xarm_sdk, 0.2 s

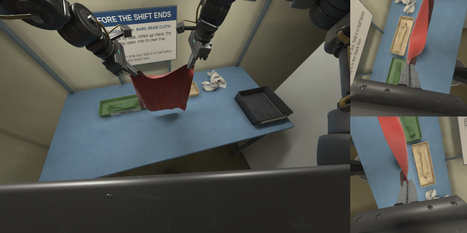R 593 -93 353, 12 24 -96, 97 15 16, 2. L 544 147 361, 32 -34 -88, -94 -22 -26, 2. Base. Head -3 57. Camera 120 -3 670, 54 -3 -84, -5 -100 0
right.set_servo_cartesian([593.0, -93.4, 353.4, 170.4, -12.4, 101.1])
right.set_gripper_position(14)
left.set_servo_cartesian([544.5, 147.3, 360.9, -163.7, -22.9, -83.1])
left.set_gripper_position(18)
base.move(0.0, 0.0, 0.0)
head.move(-2.9, 57.4)

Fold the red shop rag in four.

right.set_servo_cartesian([593.8, -96.2, 358.3, 170.9, -10.9, 101.8])
right.set_gripper_position(3)
left.set_servo_cartesian([543.1, 147.8, 359.4, -164.3, -23.3, -84.4])
left.set_gripper_position(0)
